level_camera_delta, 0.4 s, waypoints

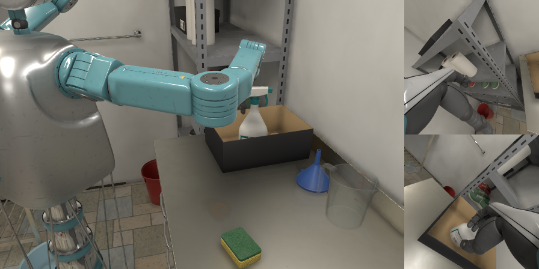R 116 401 949, 10 99 0, -14 1 99, 32, tips 15 23 124, 21 70 125, 4 71 126. L -196 66 1212, 0 100 0, -54 0 -84, 96, tips 15 12 123, 21 -106 124, 4 -106 125. Camera 640, -1 46 89, 100 3 0

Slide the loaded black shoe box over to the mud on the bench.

R491575484500487512501t500500500i499500500m500500500 L500500500
